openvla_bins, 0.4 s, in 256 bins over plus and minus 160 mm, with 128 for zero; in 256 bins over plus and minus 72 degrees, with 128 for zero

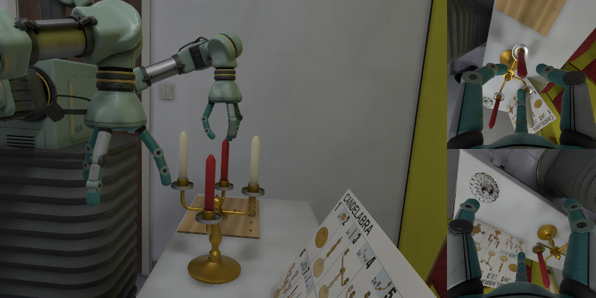R -176 54 553, -4 98 17, 10 -17 98, 142, tips 0 -82 147, 71 41 147, -71 41 147. L 4 -41 943, 0 99 15, 66 -12 74, 56, tips 0 37 147, 31 -18 147, -31 -18 147. Base. Camera 464, 4 -98 -17

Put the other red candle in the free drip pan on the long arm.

128 128 128 128 128 128 255 128 128 128 128 128 128 128 128 128 113 89 152 128 128 129 108 128 128 128 128 128 128 128 128 128 128 128 128
